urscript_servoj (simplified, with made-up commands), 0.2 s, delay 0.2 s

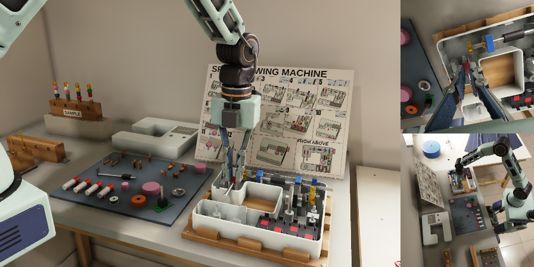R joints 34 38 15 102 -14 42 -26, 487 -193 77, -1 0 -100, 25 -97 0, 11. Torso joints 360. Base. Camera -104 -544 449, 74 56 -37, 60 -80 -2
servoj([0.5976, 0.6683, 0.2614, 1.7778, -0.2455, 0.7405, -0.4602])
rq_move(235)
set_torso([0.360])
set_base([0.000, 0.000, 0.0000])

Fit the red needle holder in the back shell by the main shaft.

servoj([0.5957, 0.6688, 0.2607, 1.7767, -0.2464, 0.7419, -0.4590])
rq_move(207)
